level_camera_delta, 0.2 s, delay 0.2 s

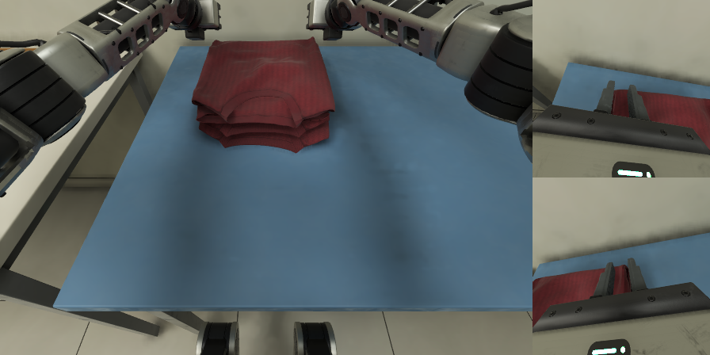R 134 242 679, -14 49 86, 99 7 11, 24. L -145 242 680, 14 50 85, 99 -7 -13, 24. Base. Head 0 52. Camera 1153, 0 79 62, 100 0 0

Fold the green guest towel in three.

R530476444485500500500 L481476444486500500500 B500500500
